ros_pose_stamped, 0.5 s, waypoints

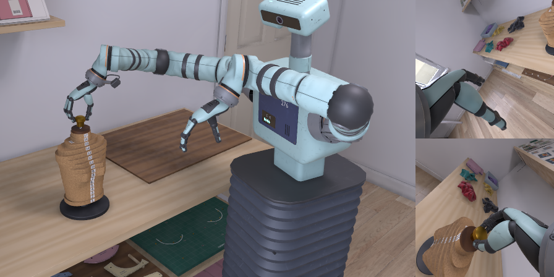R 601 -315 1079, 0 0 -100, 99 -13 0, 25, tips 13 21 104, 18 60 106, 3 58 105. L 431 119 1156, 0 0 -100, -100 0 0, 81, tips 13 10 103, 18 -89 104, 3 -90 105. Base. Camera 985 1028 1668, -48 -77 -42, -86 51 6
right_pose: {position: {x: 0.6008, y: -0.3149, z: 1.0787}, orientation: {x: -0.751, y: -0.660, z: 0.000, w: 0.003}}
right_gripper: {position: 0.0255}
right_thumb: {thumb_x: 0.0130, thumb_y: 0.0210, thumb_z: 0.1044}
right_index: {index_x: 0.0177, index_y: 0.0603, index_z: 0.1056}
right_middle: {middle_x: 0.0032, middle_y: 0.0578, middle_z: 0.1055}
left_pose: {position: {x: 0.4308, y: 0.1187, z: 1.1556}, orientation: {x: -0.707, y: 0.707, z: 0.000, w: 0.000}}
left_gripper: {position: 0.0806}
left_thumb: {thumb_x: 0.0128, thumb_y: 0.0103, thumb_z: 0.1033}
left_index: {index_x: 0.0178, index_y: -0.0891, index_z: 0.1042}
left_middle: {middle_x: 0.0034, middle_y: -0.0896, middle_z: 0.1052}
base: {forward: 0.0000, left: 0.0000, turn_left: 0.000}

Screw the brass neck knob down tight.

right_pose: {position: {x: 0.6021, y: -0.3146, z: 1.0790}, orientation: {x: -0.976, y: -0.216, z: -0.001, w: 0.004}}
right_gripper: {position: 0.0109}
right_thumb: {thumb_x: 0.0142, thumb_y: 0.0320, thumb_z: 0.1016}
right_index: {index_x: 0.0175, index_y: 0.0536, index_z: 0.1044}
right_middle: {middle_x: 0.0034, middle_y: 0.0540, middle_z: 0.1044}
left_pose: {position: {x: 0.4311, y: 0.1184, z: 1.1556}, orientation: {x: -0.707, y: 0.707, z: 0.000, w: 0.000}}
base: {forward: -0.0004, left: -0.0001, turn_left: 0.000}
